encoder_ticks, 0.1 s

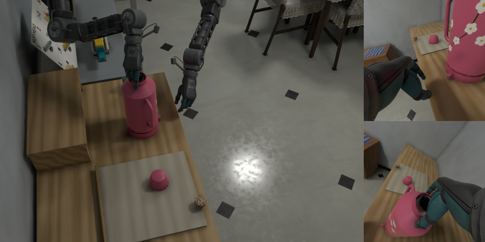R joints 41 9 -50 98 3 -104 65, 557 -27 285, 0 0 -100, 95 -32 0, 51, tips 13 1 124, 14 90 126, 6 44 64, -10 43 57. L joints 9 32 -37 93 25 -38 46, 513 140 52, 1 -42 -91, -100 -3 0, 22, tips 15 -21 125, 15 -72 125, 6 -43 74, -10 -40 66. Torso joints 486. Base. Camera 1627 -118 1263, -64 16 -75, 24 97 0
2516,2154,1479,3169,2084,870,2786,51,13,1,124,14,90,126,6,44,64,-10,43,57,2151,2414,1625,3103,2334,1615,2573,22,15,-21,125,15,-72,125,6,-43,74,-10,-40,66,486,0,0,2048

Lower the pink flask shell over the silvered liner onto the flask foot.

2516,2153,1479,3168,2084,870,2786,58,15,-2,124,15,98,125,6,45,69,-10,42,61,2151,2414,1625,3104,2334,1615,2573,22,15,-21,125,15,-72,125,6,-43,74,-10,-40,67,486,0,0,2048
